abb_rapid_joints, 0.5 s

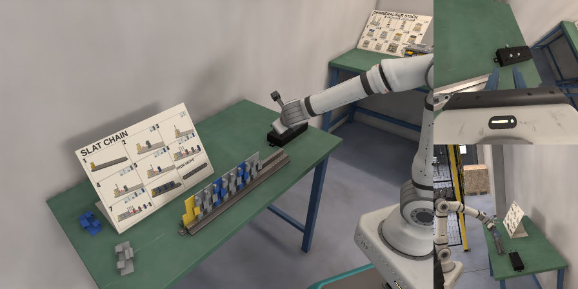R joints 44 4 121 -64 50 69, 290 -433 187, -24 -73 -64, -88 -12 46, 30. Torso joints 382. Base. Camera 766 409 782, -20 -79 -58, -96 29 -6
MoveAbsJ [43.7,3.9,120.7,-64.1,50.3,68.6], vmax, fine, tool0;
g_MoveTo 29.8;
Set_torso [381.6];
Set_base [0.0,0.0,0.0];

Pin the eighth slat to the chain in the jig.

MoveAbsJ [65.7,16.5,94.6,-21.1,62.1,14.2], vmax, fine, tool0;
